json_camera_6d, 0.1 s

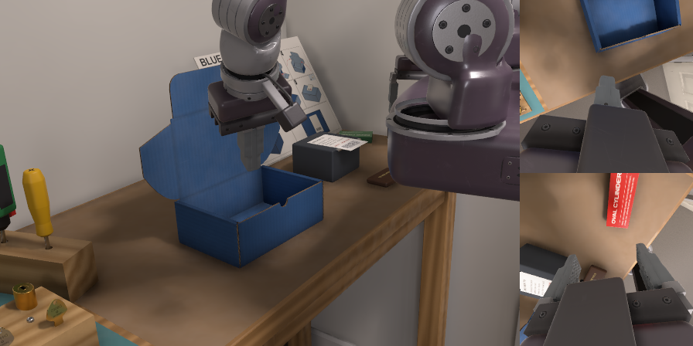R 360 -151 1299, -1 94 34, 100 4 -8, 85. L -13 -21 757, -1 71 71, 92 -27 28, 0. Base. Camera 1300, -5 -94 -35
{"right": {"position": [0.360, -0.151, 1.299], "rotation": [0.095, -0.335, 0.938, 0.995, 0.045, -0.085], "gripper": 0.085}, "left": {"position": [-0.013, -0.021, 0.757], "rotation": [-0.383, -0.653, 0.653, 0.924, -0.266, 0.276], "gripper": 0.000}, "base": [0.000, 0.000, 0.000]}

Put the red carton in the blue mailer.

{"right": {"position": [0.385, -0.150, 1.328], "rotation": [0.341, -0.338, 0.877, 0.939, 0.076, -0.336], "gripper": 0.085}, "left": {"position": [-0.013, -0.021, 0.757], "rotation": [-0.383, -0.652, 0.654, 0.924, -0.266, 0.276], "gripper": 0.000}, "base": [0.000, 0.000, 0.000]}
